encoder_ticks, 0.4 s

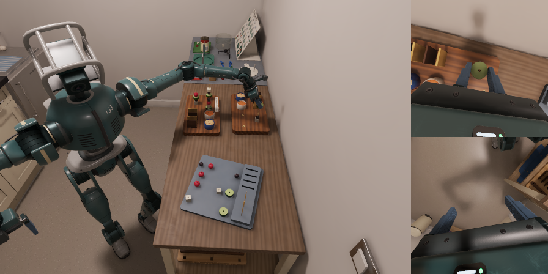R joints 145 87 -122 115 102 -109 29, 333 -417 233, 0 0 -100, 0 100 0, 110. L joints 84 94 -82 63 -98 63 14, 368 784 153, 36 35 -86, 69 -73 -1, 36. Torso joints 394. Base. Camera 976 -233 1011, -51 50 -70, 70 72 0
3694,3040,655,3358,3209,808,2381,110,3003,3122,1116,2768,936,2761,2206,36,394,0,0,2048

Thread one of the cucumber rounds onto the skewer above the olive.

3694,3039,655,3358,3209,808,2381,110,2989,3123,1101,2769,948,2734,2210,34,394,0,0,2048
